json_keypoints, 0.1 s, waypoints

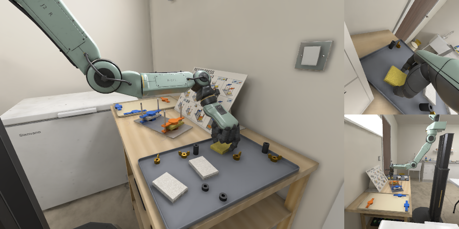R 659 -174 24, 0 0 -100, 20 -98 0, 32, tips 20 20 149, 20 91 150, 8 52 80, -13 50 71. Base. Camera 247 -593 373, 39 84 -37, 90 -42 -2
{"arm": {"points": [658.5, -174.4, 143.7, 653.4, -148.7, 23.7, 663.8, -199.7, 23.7], "thumb": [19.5, 20.4, 148.6], "index": [20.3, 91.1, 150.0], "middle": [8.3, 52.1, 79.5], "ring": [-13.4, 49.7, 70.9]}, "base": [0.0, 0.0, 0.000]}

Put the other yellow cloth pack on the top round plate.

{"arm": {"points": [657.3, -171.5, 167.1, 653.7, -153.2, 47.1, 661.1, -189.5, 47.0], "thumb": [21.1, 45.9, 143.2], "index": [23.2, 65.6, 144.5], "middle": [8.3, 52.6, 77.0], "ring": [-13.4, 50.3, 68.9]}, "base": [-0.3, 0.0, -0.001]}
